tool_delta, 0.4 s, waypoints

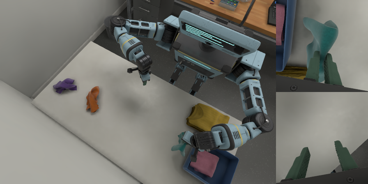R 41 933 510, 1 100 0, -32 0 95, 50. L 276 920 109, -12 99 8, -83 -15 54, 11. Base. Camera 1898, 1 91 41, 100 -1 0

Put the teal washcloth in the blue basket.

R500500500 L507353523473499501496
